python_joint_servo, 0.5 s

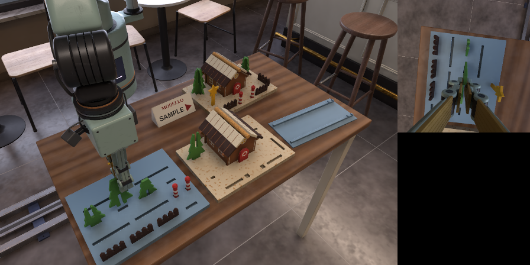R joints 16 42 97 0 41 -106, 811 -225 117, 0 0 -100, -100 0 0, 6. Torso joints 152. Base. Camera 1289 -323 723, -59 40 -70, 57 82 -1
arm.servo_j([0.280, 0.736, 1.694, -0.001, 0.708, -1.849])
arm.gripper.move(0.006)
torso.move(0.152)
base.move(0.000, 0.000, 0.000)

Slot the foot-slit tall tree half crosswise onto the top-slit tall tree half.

arm.servo_j([0.244, 0.669, 1.683, 0.003, 0.791, -1.500])
arm.gripper.move(0.007)
